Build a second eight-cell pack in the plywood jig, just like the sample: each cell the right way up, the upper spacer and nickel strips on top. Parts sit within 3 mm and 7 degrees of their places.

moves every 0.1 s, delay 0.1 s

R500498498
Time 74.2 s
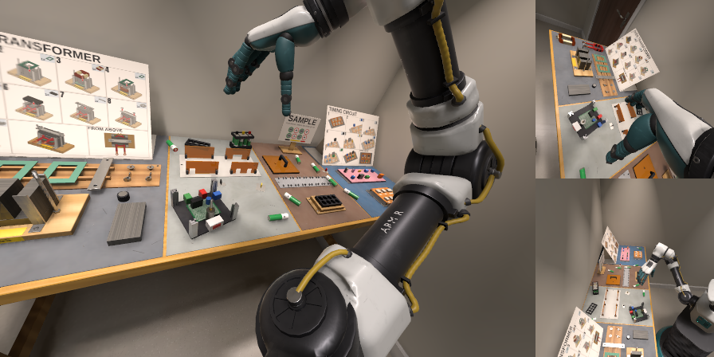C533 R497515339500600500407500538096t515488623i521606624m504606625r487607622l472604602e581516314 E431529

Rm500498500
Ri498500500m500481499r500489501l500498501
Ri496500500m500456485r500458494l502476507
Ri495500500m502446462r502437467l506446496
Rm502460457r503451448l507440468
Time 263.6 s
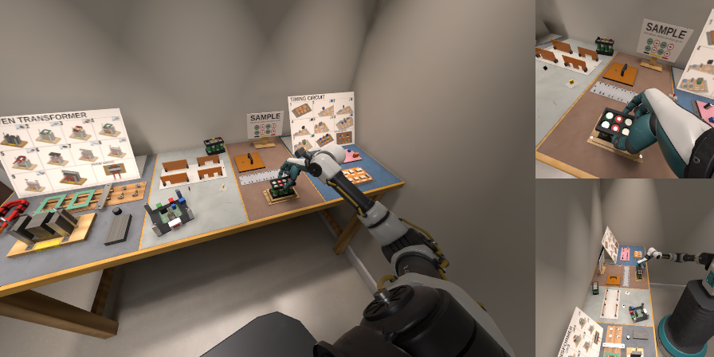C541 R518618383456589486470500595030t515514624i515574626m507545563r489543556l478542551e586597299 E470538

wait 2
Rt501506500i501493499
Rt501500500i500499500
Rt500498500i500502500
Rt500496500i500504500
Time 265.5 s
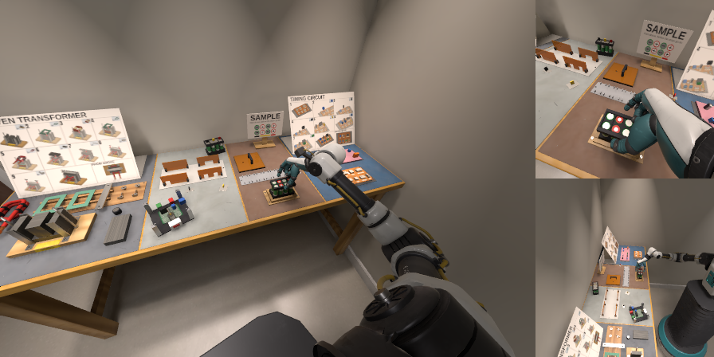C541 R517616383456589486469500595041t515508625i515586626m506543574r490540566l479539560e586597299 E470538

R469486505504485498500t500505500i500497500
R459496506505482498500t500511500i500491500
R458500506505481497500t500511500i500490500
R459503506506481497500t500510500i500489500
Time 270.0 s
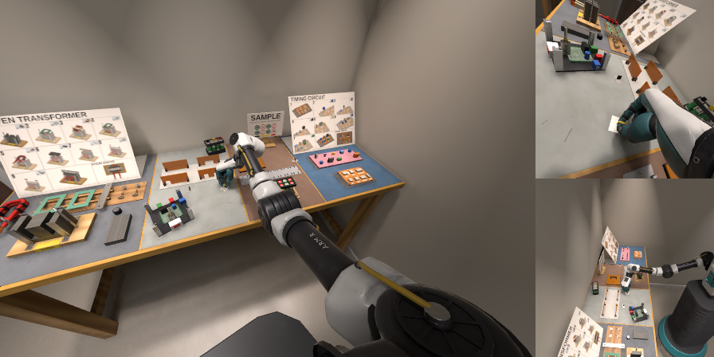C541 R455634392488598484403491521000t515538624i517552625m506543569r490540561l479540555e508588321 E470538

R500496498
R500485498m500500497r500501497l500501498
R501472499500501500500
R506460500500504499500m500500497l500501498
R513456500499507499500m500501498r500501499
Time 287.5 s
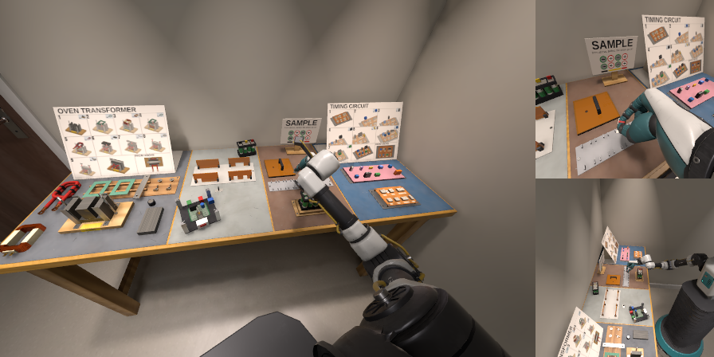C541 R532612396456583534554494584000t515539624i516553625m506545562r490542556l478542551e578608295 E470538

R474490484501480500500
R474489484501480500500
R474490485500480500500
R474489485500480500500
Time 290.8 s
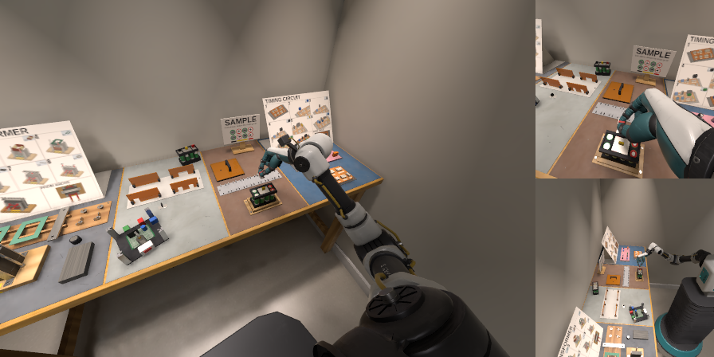C541 R496600375446583485463493593000t515539624i516553625m506545562r490542556l478542551e570605304 E470538

B499498484
hold
hold
hold
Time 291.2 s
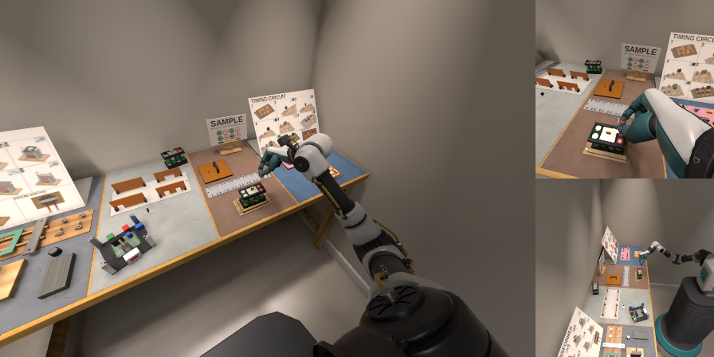C541 R496600375446583485463492593000t515539624i516553625m506545562r490542556l478542551e572605303 E470538

hold
hold
hold
hold
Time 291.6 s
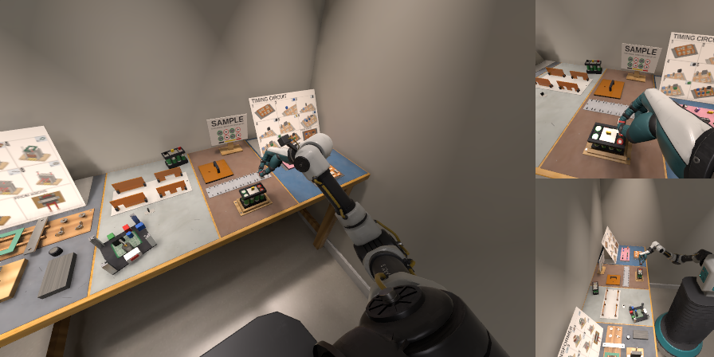C541 R496600375446583485463493593000t515539624i516553625m506545562r490542556l478542551e573605303 E470538

R499512499
R499525500
R499529499
R499522499
R499512499501501500500
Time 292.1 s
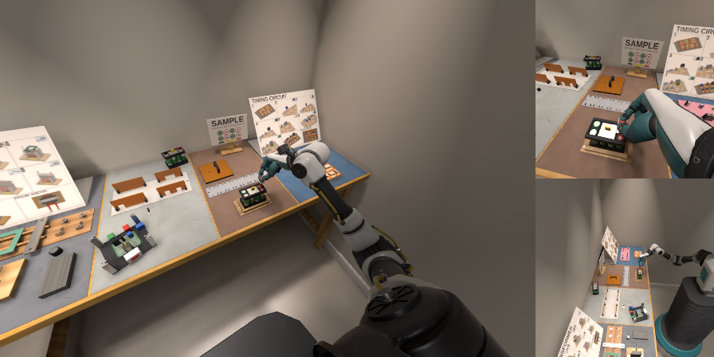C541 R496609375446583485463493593000t515539624i516553625m506545562r490542556l478542551e572608300 E470538

hold
hold
hold
hold
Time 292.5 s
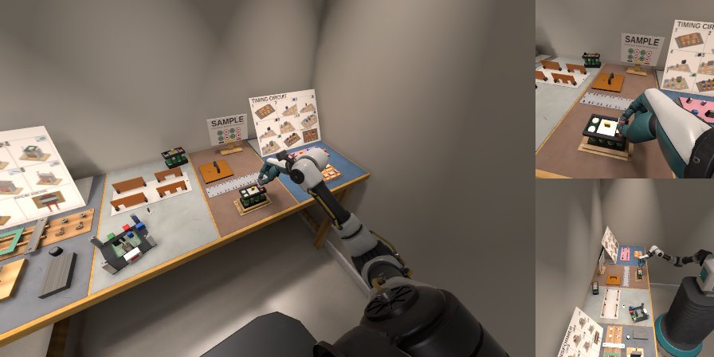C541 R496612375446583486464492593000t515539624i516553625m506545562r490542556l478542551e571610298 E470538

R499500498503499495500
R498502498505498490500
R496504497507498486500
R496503497508500485500
R497503497506500490500
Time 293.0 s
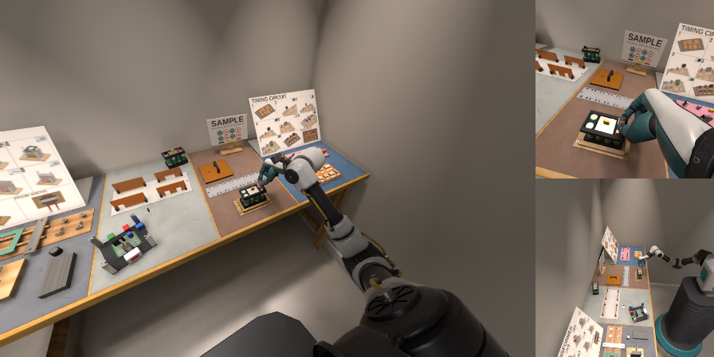C541 R496614375459591492461491592000t515539624i516553625m506545562r490542556l478542551e560616298 E470538

R498502498
R498502498500500499500
R497500497499500501500
R499500499497500506500
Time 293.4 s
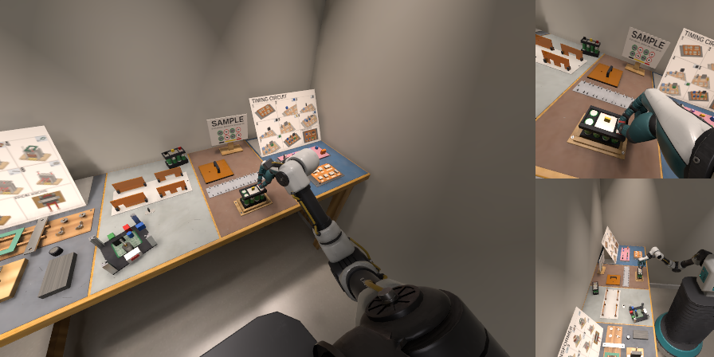C541 R496616375464593495461490591000t515539624i516553625m506545562r490542556l478542551e557617297 E470538

R502501500494500512500
R505502501491500515500
R505502501491500515500
R503500501495500510500
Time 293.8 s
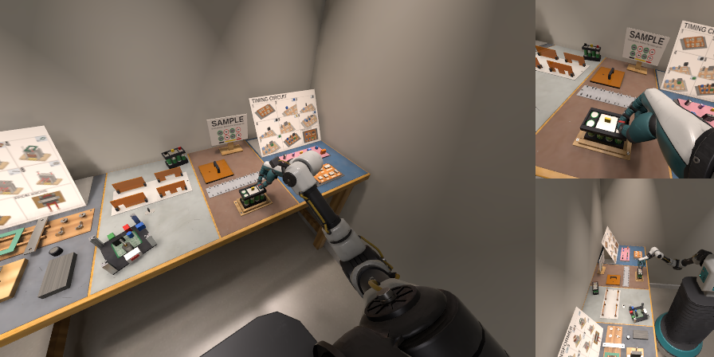C541 R496616375452587488462492592000t515539624i516553625m506545562r490542556l478542551e566614297 E470538

R500499499498500504500
R498499499500500501500
R499498499
hold
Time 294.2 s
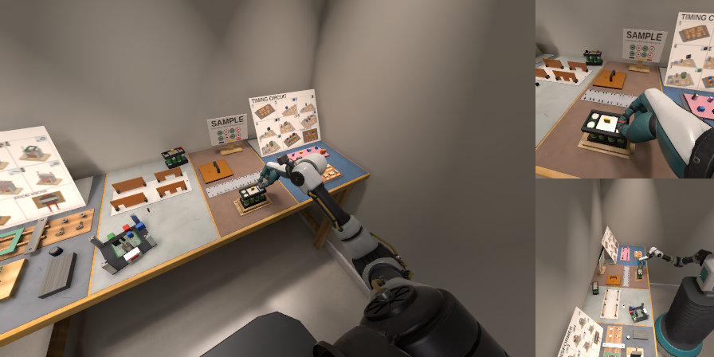C541 R496617375445582484462493592000t515539624i516553625m506545562r490542556l478542551e572611297 E470538

hold
Rt501509497r500501500
R499496498t501504499i501496499
Rt500499500i500501500r500499500
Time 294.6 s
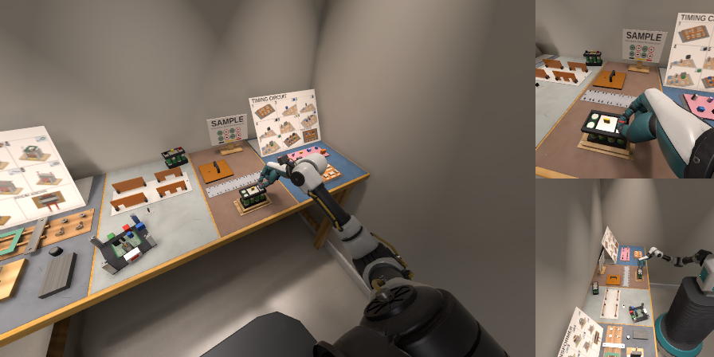C541 R496616375444582484462493592000t515539624i516553625m506545562r490543556l478542551e572611297 E470538

Rt500497500i500502500r500499500
Rt500496500i499504500
Rt500490500i498511500m500500502r500499502l500499501
Rm500499507r500499506l501498505
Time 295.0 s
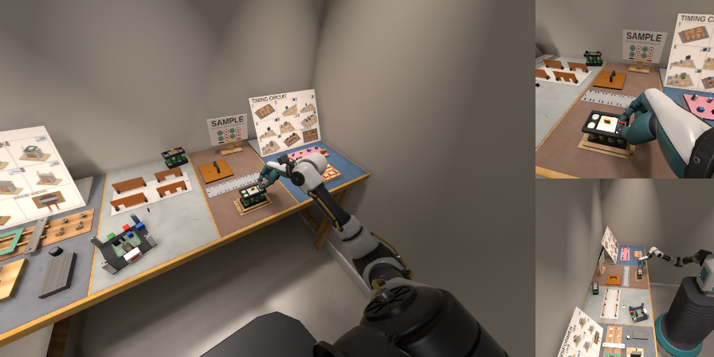C541 R496616375445582484462493592001t515535624i516557625m506545562r490542556l478542551e572611297 E470538

Ri499507500m500499505r500499505l500499504
Rm500497505l500500504
Rt500498501i500501500m500499504r500500502l501499504
Rt500498501m500499504r500500502l501499504
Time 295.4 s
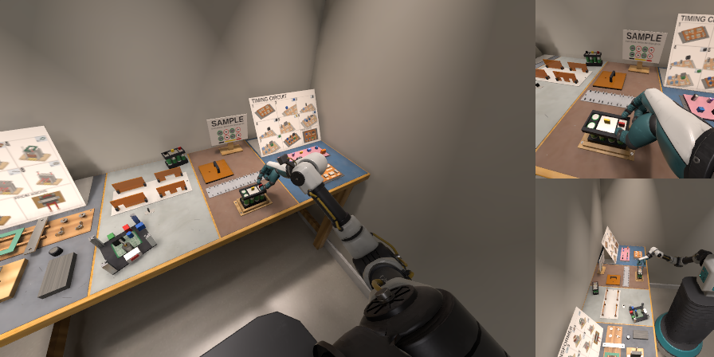C541 R496616375444582484462493592010t515529624i515566625m506542569r490541561l478540556e572611297 E470538

R500492499500501500500t500498501r500500502
R500481500500502500500m500500502r500500502
R500476502499506499500m500501502r500500502l500500501
R500482504498512497500r500500502
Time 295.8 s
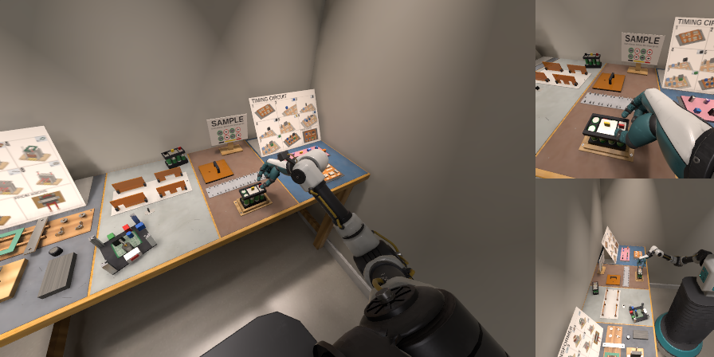C541 R496611375444582485464493593013t515527625i515567625m506542573r490540564l479539559e572610298 E470538

R499490506498516496500t500498500i500503500
R499496507498518495500
R500499507498519495500i500502500
R500500507498519495500
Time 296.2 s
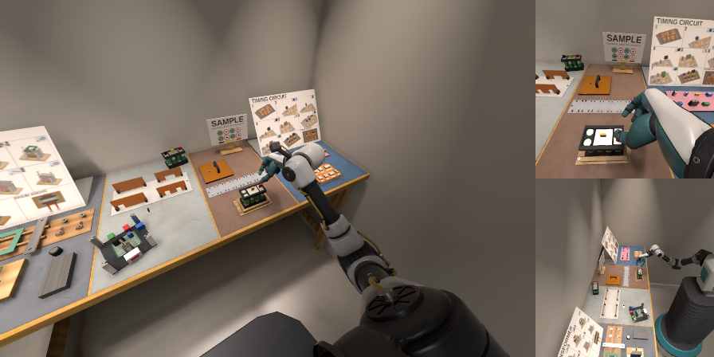C541 R496609379447584495486498599016t515525625i515569625m506543574r490540566l478539560e563613299 E470538

R500501507498518496500
R500502507497518496500
R500503508497519495500
R500503508498519495500
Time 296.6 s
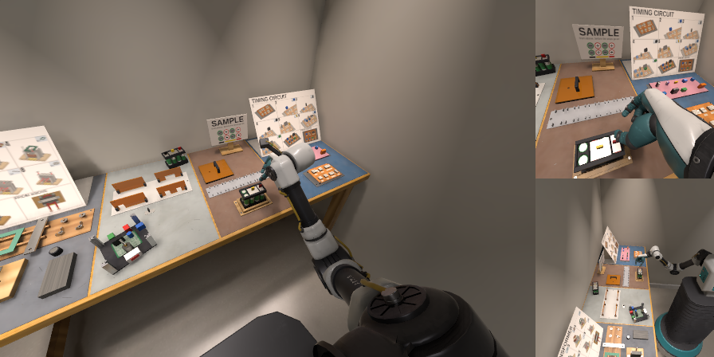C541 R497610382451587505512501599016t515525625i515569625m506543574r490540566l478539560e547619299 E470538

R500503507498519495500
R500503507497519495500
R499502508497519495500
R499503508498518495500
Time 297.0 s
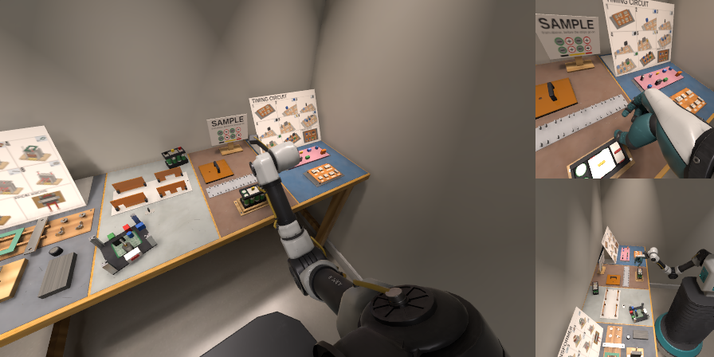C541 R498612386459590513539504592016t515525625i515569625m506543574r490540566l478539560e530619299 E470538

R499503508498518495500
R500503507498519495500
R500502507497519495500
R500502508497518495500
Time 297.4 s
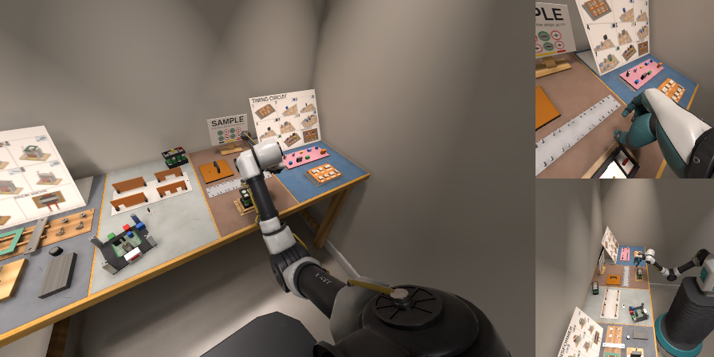C541 R498613390470593520562503579016t515525625i515569625m506543574r490540566l478539560e518617299 E470538

R499502509498518495500
R499503508498519495500
R499502508498519496500
R500502508498519496500
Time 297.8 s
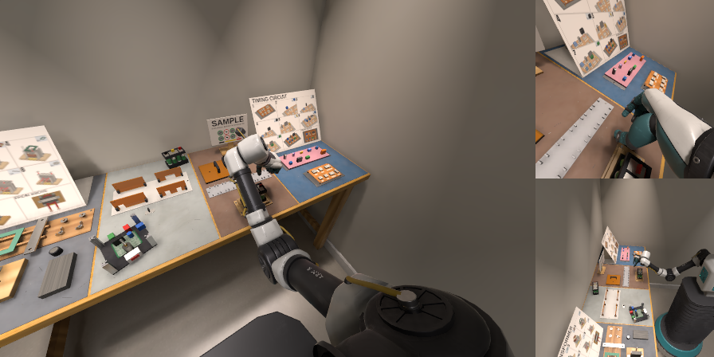C541 R499615394482596522580501560016t515525625i515569625m506543574r490540566l478539560e510611302 E470538

R500502509498518495500
R500502508497518495500
R499502508497519496500
R499502509498519496500
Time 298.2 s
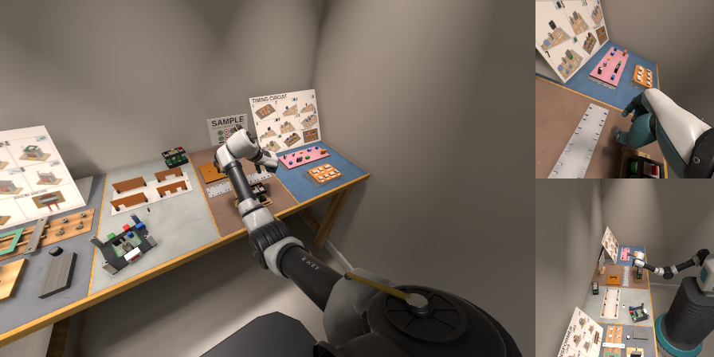C541 R499617398494597522593498537016t515525625i515569625m506543574r490540566l478539560e504604308 E470538

R499502509498518496500
R500502509498518495500
R500501506498514496500
R500499502499507498500
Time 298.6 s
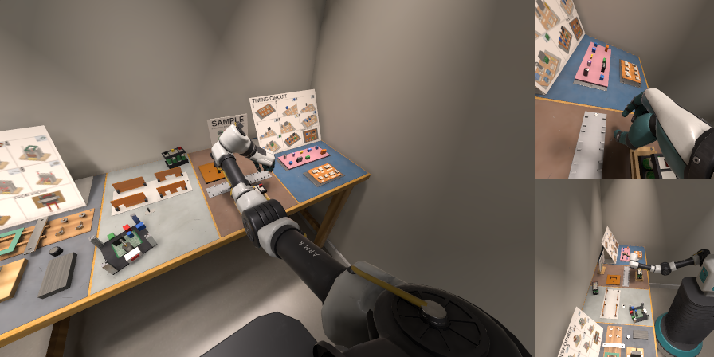C541 R500619402506598519599492511016t515525625i515569625m506543574r490540566l478539560e500591315 E470538

R500499499500502500500
hold
hold
R500498498
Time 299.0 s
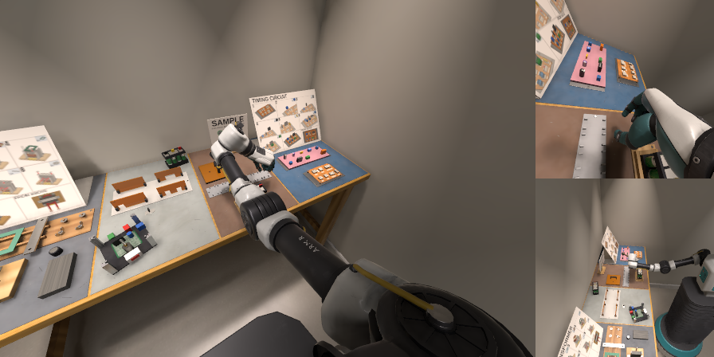C541 R500619403507598518599492508016t515525625i515569625m506543574r490540566l478539560e498586317 E470538

hold
B500503502
B500512510
B500526521
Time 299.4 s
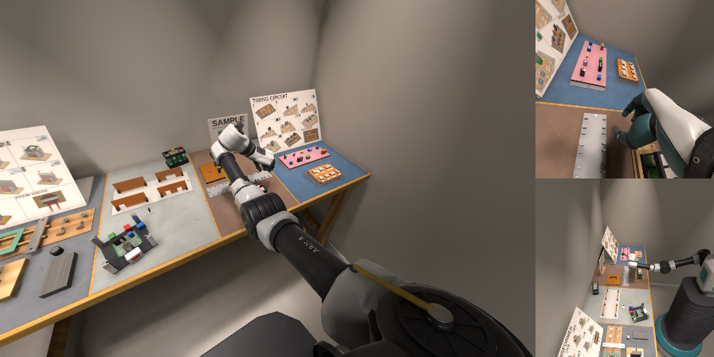C541 R499619402506598518599492508016t515525625i515569625m506543574r490540566l478539560e497586316 E470538

B500539531
B500550540
B500558547
B499563551
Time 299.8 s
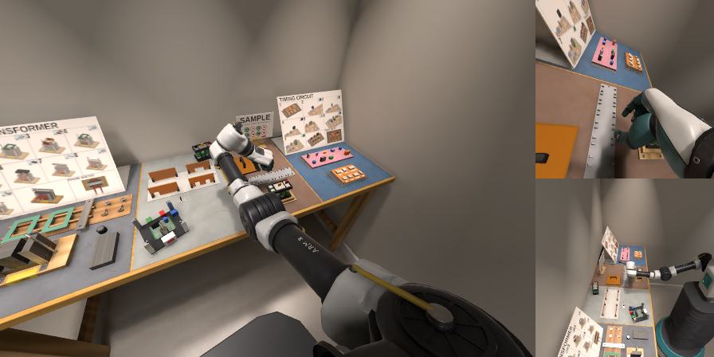C541 R499619402507598518599492508016t515525625i515569625m506543574r490540566l478539560e502586317 E470538

B499564552
B499562551
B499559548
B499550541
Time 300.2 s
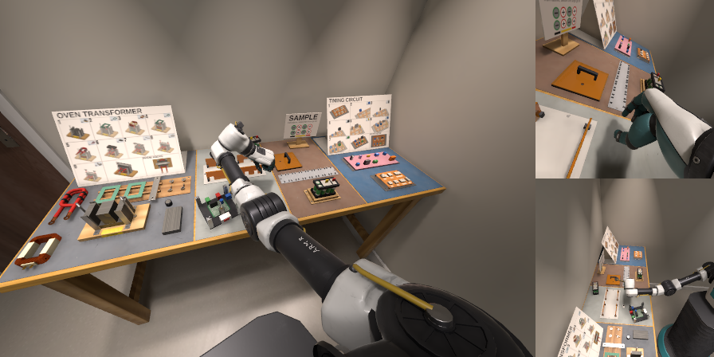C541 R500619403507598518599492508016t515525625i515569625m506543574r490540566l478539560e504587318 E470538

B499541533
B500528523
B500514511
hold
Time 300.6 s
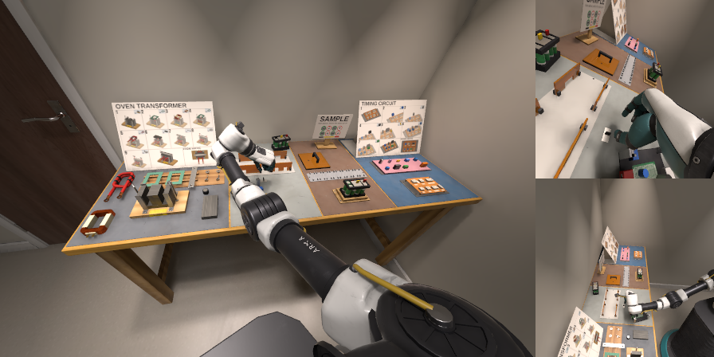C541 R501618403507598519599491508016t515525625i515569625m506543574r490540566l478539560e502587318 E470538

hold
hold
hold
hold
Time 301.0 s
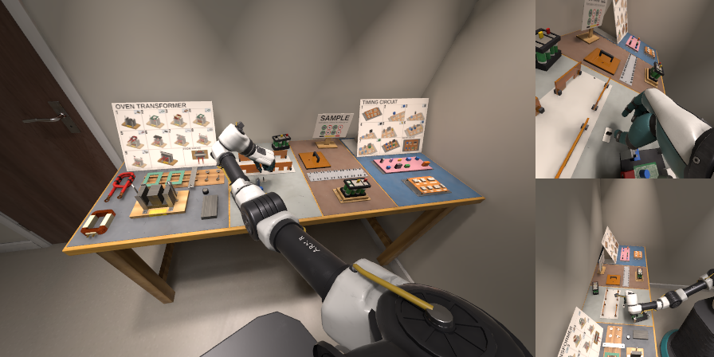C541 R500619403506598518599492508016t515525625i515569625m506543574r490540566l478539560e498586317 E470538

R494505497
R493512497
R494511497
hold
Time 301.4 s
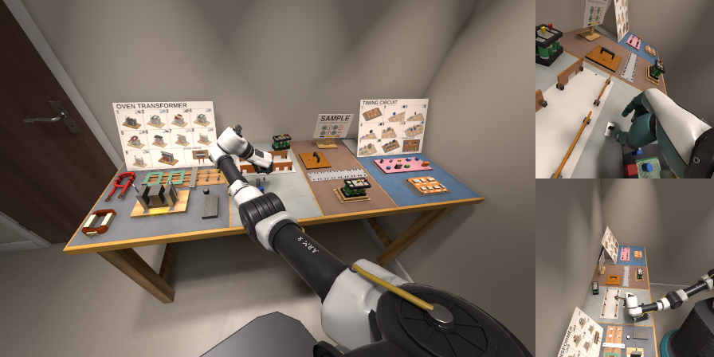C541 R498622402507598518599492508016t515525625i515569625m506543574r490540566l478539560e498586317 E470538

hold
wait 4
R501497498
hold
hold
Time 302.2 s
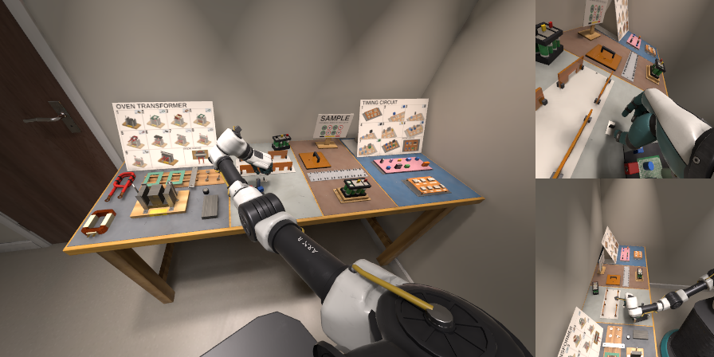C541 R498623402507598518599492508016t515525625i515569625m506543574r490540566l478539560e498587316 E470538

hold
R500508500500499500500t500504499i500498500
R501517501500498499500t501509498i501494499m500500499r500500499l501500499
R502521501500498499500t500503500i500499500m500501500r500499500l501500500
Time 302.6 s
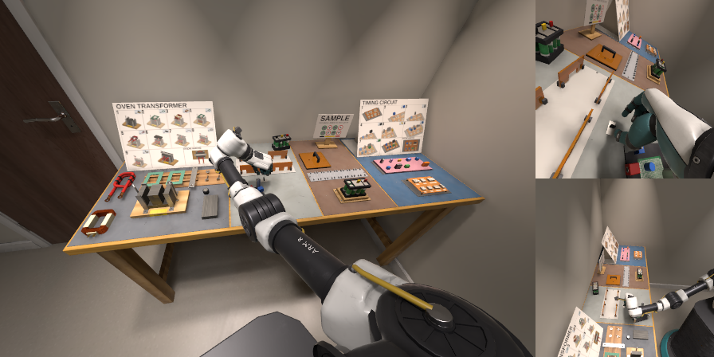C541 R498625403507598518599492509014t515527624i515568625m506543574r490540566l478539560e498587316 E470538

R501518501t500505499i500496499m500500499r500500499l500500499
R501515500500499500500t500499500i499500500m500500501r500500501l500500501
R500510500t500503499i500495499m500500499r500500499l500500499
R500505499t500499500i500501500m500500501r500500501l500500501
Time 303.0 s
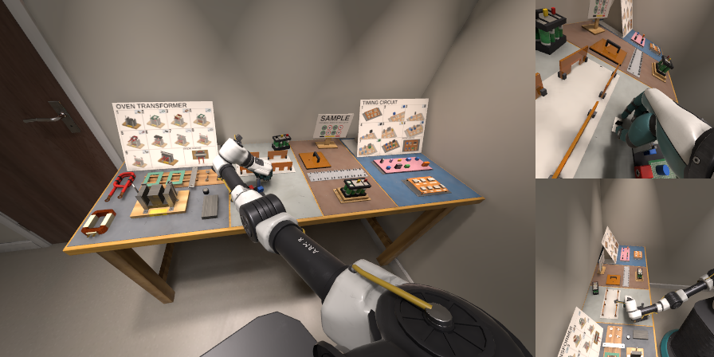C541 R499633403507598518599491511008t515531623i515565625m507543574r490540566l479539559e498587316 E470538

Rt500503499i501497499m500500499r500500499l500500499
Rt500496501i500503501m500500501r500500501l500500501
Rt500501500i500498500r500501500l500500499
Rt499501501i499499501r500500501l501500500
Ri500497501
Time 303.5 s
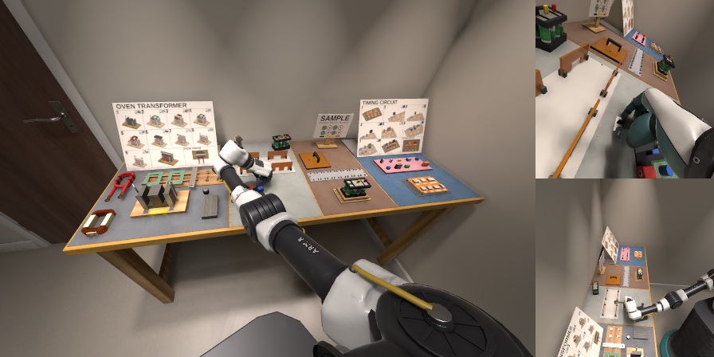C541 R499634404507598518599491511008t515531624i516565625m507543574r490540566l478539559e498587316 E470538

Rt500502501i500497501l500500501
Rt500503500i500495500
Rt500504500i500493499
Rt500504500i501493500
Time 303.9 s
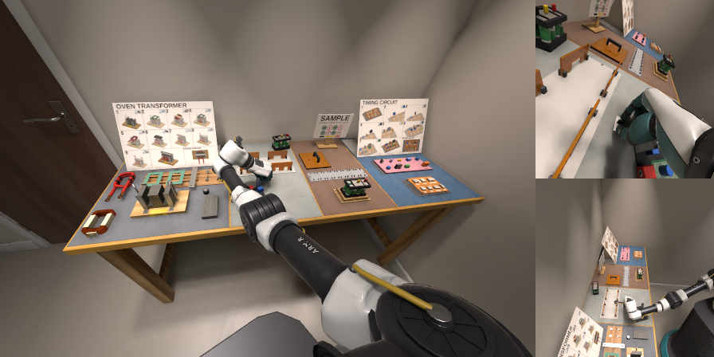C541 R499634404507598518599491511003t515534624i516560626m507543574r490540566l479539560e498587316 E470538

Rt500504500i501495500
Rt500504500i501495500
Rt500501500
Rt501504499i501494498r500500499l501500499
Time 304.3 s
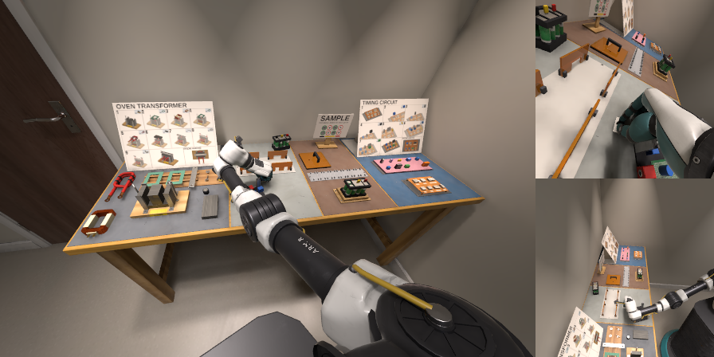C541 R499634404507598518599491511000t515538625i516554626m507543574r490540566l478539560e498587316 E470538

Rt501508497i501490496m500500497r500500497l501500497
Rt501512495i502489495
Rm500500497r500500497l501500497
Rt501512496i502488496m500500497r500500497l501500497
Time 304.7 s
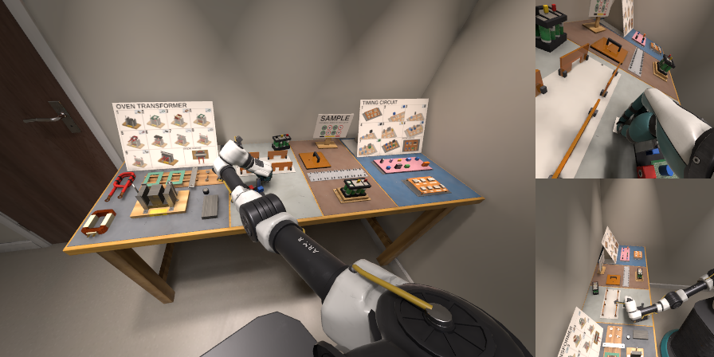C541 R499634404507598518599491511000t515539624i517553625m507543571r490540563l479539557e498587316 E470538

Rt501511497m500500497r500500497
Rm500500497r500500497l500500498
Rm500500497r500500497l500500498
R501491498500499500500
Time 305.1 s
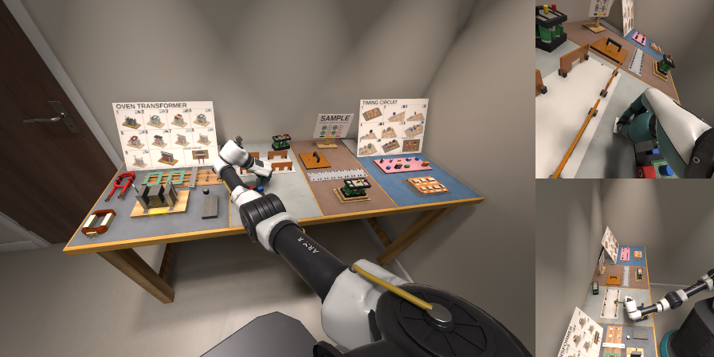C541 R499634404507598518599491511000t515538624i517552626m507543568r490540560l479539554e498587316 E470538

R504480498500497500500t502512496m500500497r500501498l500501498
R509474498500492500500
R514477498500486500500
R518482497500481500500m500501498r499501499l500501499
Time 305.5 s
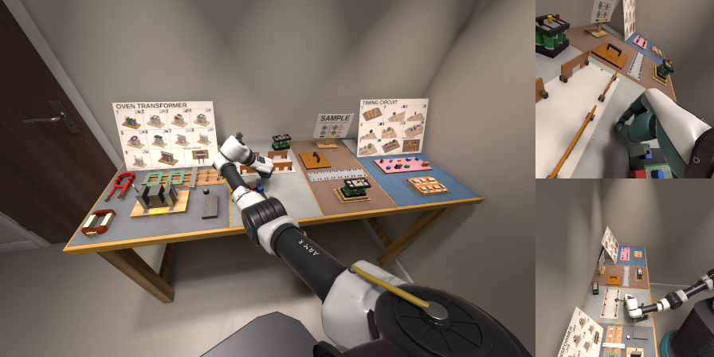C541 R500628404506598519598491516000t515539624i517552626m507543565r491540558l479540552e500591315 E470538

R520485497500480500500
R520487498500480500500
R519489498499480500500r500502499l500501499
R519489498499480500500
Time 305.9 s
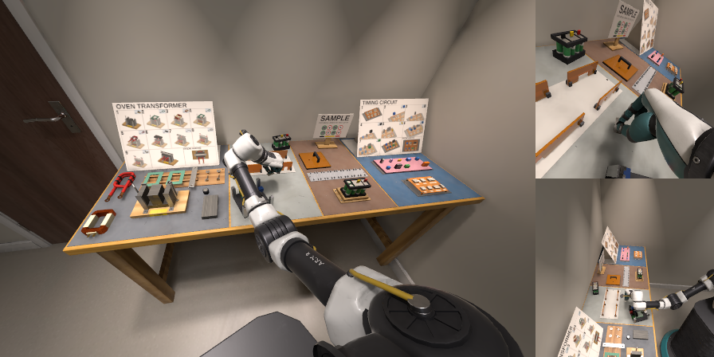C541 R508622403500598519590492542000t515539624i517552626m507544563r490541557l478541551e508603310 E470538

R520489498500480500500
R520489498500480500500
R519490498500480500500
R519489498500480501500
